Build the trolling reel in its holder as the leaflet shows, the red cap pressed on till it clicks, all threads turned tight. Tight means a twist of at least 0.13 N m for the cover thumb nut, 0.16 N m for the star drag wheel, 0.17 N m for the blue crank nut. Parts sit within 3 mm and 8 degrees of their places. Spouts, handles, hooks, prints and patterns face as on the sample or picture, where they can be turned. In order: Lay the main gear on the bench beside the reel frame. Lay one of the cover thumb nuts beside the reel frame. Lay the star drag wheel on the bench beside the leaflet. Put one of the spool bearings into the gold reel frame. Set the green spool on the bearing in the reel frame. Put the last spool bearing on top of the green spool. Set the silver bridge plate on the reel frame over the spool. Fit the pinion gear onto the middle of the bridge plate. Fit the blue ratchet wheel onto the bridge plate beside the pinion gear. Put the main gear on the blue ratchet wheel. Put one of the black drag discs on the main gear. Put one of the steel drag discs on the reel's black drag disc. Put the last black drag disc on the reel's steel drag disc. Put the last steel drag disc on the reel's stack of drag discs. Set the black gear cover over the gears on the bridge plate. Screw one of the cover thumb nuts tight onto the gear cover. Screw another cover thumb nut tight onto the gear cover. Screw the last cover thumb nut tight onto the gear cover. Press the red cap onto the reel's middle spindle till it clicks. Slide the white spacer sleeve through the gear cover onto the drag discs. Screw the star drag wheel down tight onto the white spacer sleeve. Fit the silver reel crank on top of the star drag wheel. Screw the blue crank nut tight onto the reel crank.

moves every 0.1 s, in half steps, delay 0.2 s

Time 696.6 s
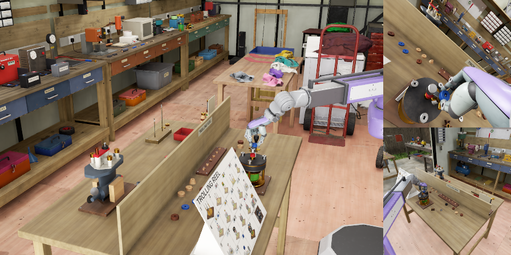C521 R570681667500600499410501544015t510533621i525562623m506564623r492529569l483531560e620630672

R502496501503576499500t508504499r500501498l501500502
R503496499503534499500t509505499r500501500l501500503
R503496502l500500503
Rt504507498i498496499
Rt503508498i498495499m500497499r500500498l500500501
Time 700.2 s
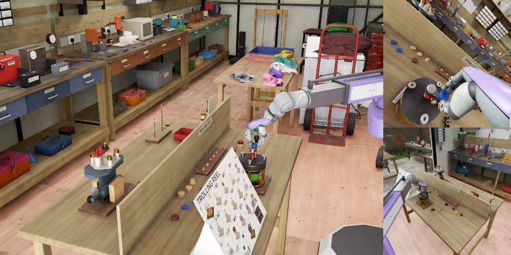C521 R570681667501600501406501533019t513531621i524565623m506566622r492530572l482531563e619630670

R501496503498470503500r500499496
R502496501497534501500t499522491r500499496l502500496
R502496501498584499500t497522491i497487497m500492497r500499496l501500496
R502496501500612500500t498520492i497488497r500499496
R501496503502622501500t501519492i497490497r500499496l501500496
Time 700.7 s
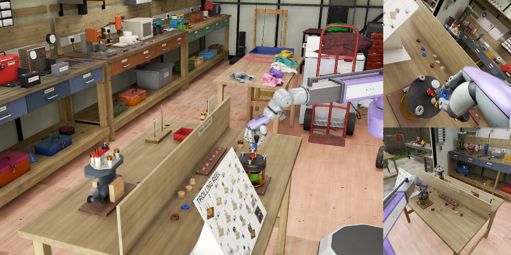C521 R570681667500600500400500506015t516533621i525562623m506564622r492530571l483531562e621630681

R501496503502622501500t504515494i498492498m499492497r500499496
R503496507502616501500t508511497i498496499m499494498r500500496l500500498
R505496508503576499500t510508498i499498499m499495498r500500496l500500499
R506496506501534498500t511505499i499500500m500497499
R506496506501508498500t511504500i498500500m500498499r500501498l501500502
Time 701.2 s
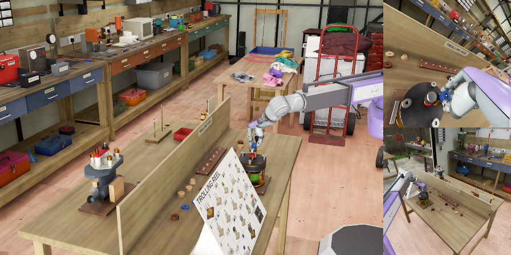C521 R569681667499600500449500586014t507534620i525560622m506566623r492528566l483531557e611630659

Rt509508498i498495499m500498499r500501499
Rt507512496i498492498m500497499l501500502
Rt503506498i499496499m500499499r500500499l500500501
R500498500498502499500t499500500i501500500m500501500r500499499l500500499
R500498500498478499500t500499500i500501500
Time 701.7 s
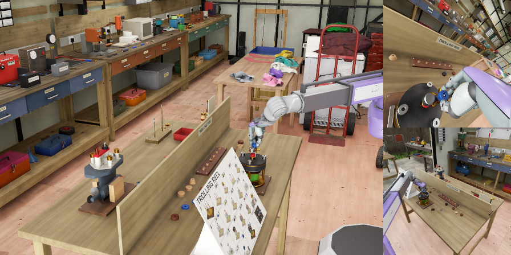C521 R570681668499600501456499590016t512532622i524563623m506563621r492529566l483531558e608630656

R499498502498434499500t501499500i500501500m500502500
R502498504500398500500t501499500i500501500
R503498502499384502500t501499500i500502500m500502500
R503498502499380502500t504501500i499496499m500499501r499503513l499501514
R503498502497380501500i499495499
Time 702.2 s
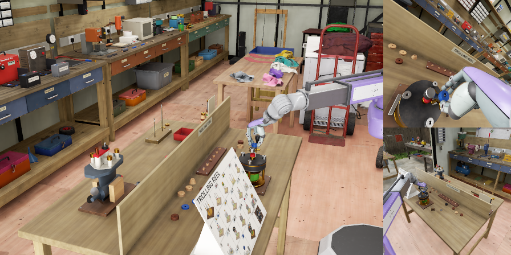C521 R570681667500600501420500561020t511530622i525565623m506565621r492528565l483531557e615630663

R502496504499404502500t503501500
R501496503498446503500i499501500m500501500
Rt501510497i499496499m500497499r500500499l501501500
R503498502497494501500t502519493i498491498m500493497r500499496l501500497
Rt503522491i499489497m500491496l502499496
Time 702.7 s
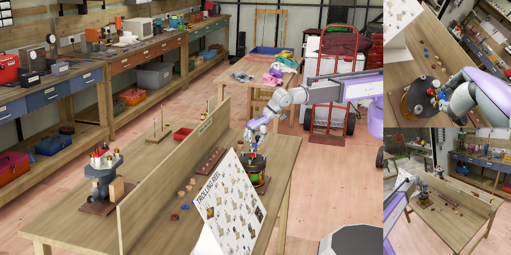C521 R570681667499600500400500491020t515530622i524565623m506565622r491531578l482532570e621630682

R501496503500496500500t502517494i499490498m500493497r500499496l502499496
R502496501500508500500t502515495r500499496l502499496
R502496501500528500500i498491498r500499496l501499496
R502498501500544500500r500499496l501499496
R502498501500550500500r500499496l500499496
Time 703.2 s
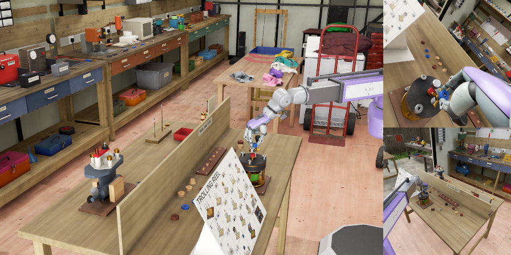C521 R570681668500600500400500493016t515533621i524564623m506564622r492530573l484531564e621630683

R501498503500552500500t504516494r500499496
R502496501500552500500r500499496l500500498
R502496501500552500500t506517494i498491498m499493498r500499496
R502498501500552500500t508519492i498490497m499491497r500500496l500501499
R502498501500552500500t510522491i498489497m499489496
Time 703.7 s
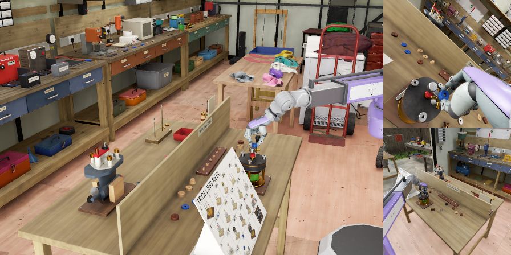C521 R570681667500600500406500535016t511533621i524563623m507564622r492528568l483530559e621630673

R500496500501550498500t511523491i498488497r500500497l500501499
R500496500501550498500t513522490i497488496r500500497
R501496503500552500500t514522490
R501498503500552500500
R502498504501552498500
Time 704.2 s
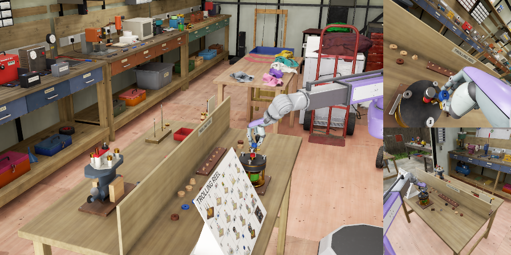C521 R570681667499600500429500571014t510534621i525562622m506563622r492528565l483531557e616630663

R502496504501542498500t513522490m500489495r500501498
R502496504501524498500
hold
Rt515523490
hold
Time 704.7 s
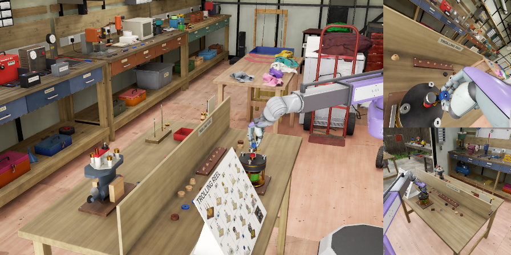C521 R569681667500600500455500589014t510534621i525561622m506564622r492529564l483531556e608630656

R504496505500502500500t511518493i497492498m500491496
R504498505500504500500t503506498i499497499m500497499r500500499
R504498505500498500500t499500500i500501500m500501500r500500501
R504498505500458500500t499499500r499500500
R502498504500414500500m500501500r500500499
